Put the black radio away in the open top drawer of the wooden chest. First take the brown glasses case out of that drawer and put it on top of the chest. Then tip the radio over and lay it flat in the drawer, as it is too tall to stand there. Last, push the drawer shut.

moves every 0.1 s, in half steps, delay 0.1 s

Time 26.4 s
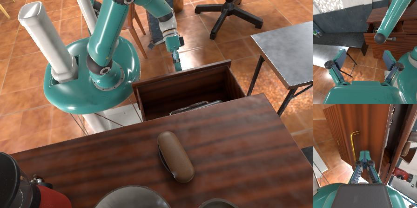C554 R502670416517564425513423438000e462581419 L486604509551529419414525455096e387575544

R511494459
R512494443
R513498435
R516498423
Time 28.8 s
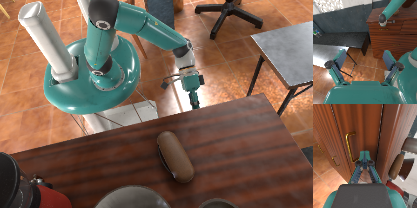C554 R514665361516564425514423437002e451581393 L486604509551529419414525455096e387575544

R483458572500500500540
R484460570500500500540
R486464563500500500540
R488470551502500501540
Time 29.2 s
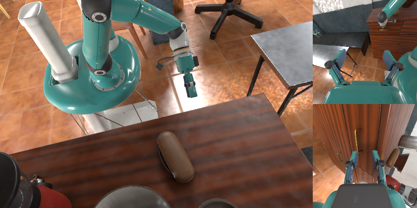C554 R511657375516564425514423438046e447579396 L486604509551529419414525455096e387575544

R493482529502502501540
R497494510500502500529
R500500500
hold
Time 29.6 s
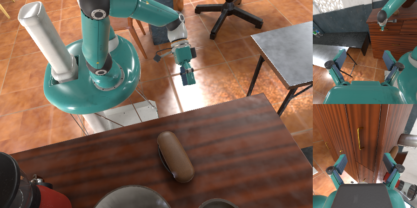C554 R510655380516564425513423437096e446578398 L486604509551529419414525455096e387575544

hold
hold
hold
hold
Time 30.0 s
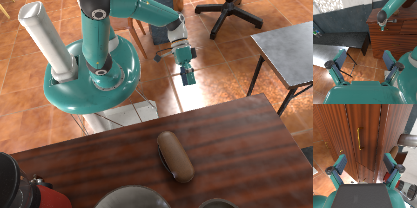C554 R510655380516564425513423437096e446578398 L486604509551529419414525455096e387575544

hold
hold
hold
hold
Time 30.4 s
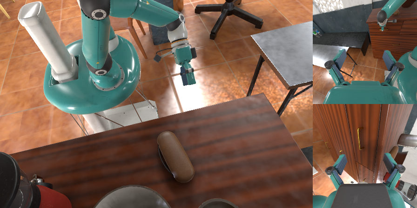C554 R510655380516564425513423437096e446578398 L486604509551529419414525455096e387575544

hold
hold
hold
hold
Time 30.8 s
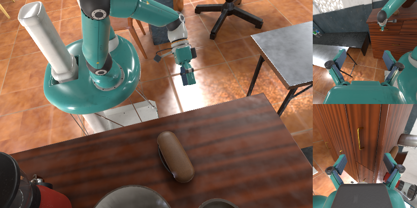C554 R510655380516564425513423437096e446578398 L486604509551529419414525455096e387575544

done
